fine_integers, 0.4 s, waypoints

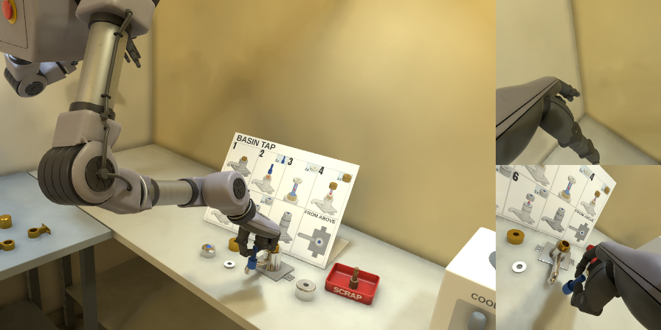R 274 -385 106, 0 0 -100, 96 -28 0, 0, tips 15 34 108, 22 55 109, 5 43 63, -12 41 57, -27 39 52. L 536 447 426, 46 -18 -87, -52 -85 -10, 96, tips 15 12 123, 26 -105 124, 5 -106 125, -16 -106 122, -40 -102 103. Base. Camera -436 -921 671, 72 59 -36, 66 -75 8
27404,-38507,10568,-25081,-18896,-13,45,1471,3368,10777,2156,5479,10948,500,4345,6344,-1163,4148,5672,-2749,3903,5166,53578,44651,42646,28746,-8479,7853,9600,1501,1197,12309,2592,-10541,12444,500,-10618,12530,-1612,-10634,12168,-3972,-10202,10319,0,0,0

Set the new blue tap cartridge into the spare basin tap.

33143,-37476,12568,-25074,-18885,-17,0,1704,4273,10345,2062,4574,10382,500,4445,6285,-1162,4241,5590,-2736,3952,5127,53574,44642,42744,28752,-8477,7856,9600,1500,1195,12310,2592,-10540,12445,500,-10616,12531,-1612,-10634,12168,-3972,-10201,10319,-49,-17,0
